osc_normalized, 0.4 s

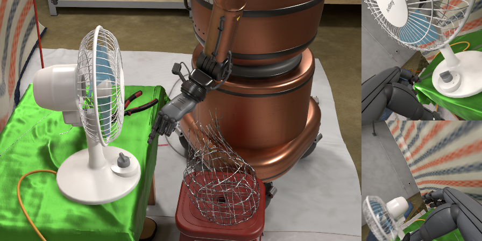R 540 -39 800, -13 96 -23, 99 15 9, 81, tips 13 -10 103, 18 89 104, 3 90 105, -11 90 102. L 455 331 557, 35 -11 -93, -81 -53 -25, 55, tips 13 7 104, 12 -84 105, 5 -37 62, -8 -33 56. Camera 823 1322 1367, -32 -74 -59, -91 41 -2

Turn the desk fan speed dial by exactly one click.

done
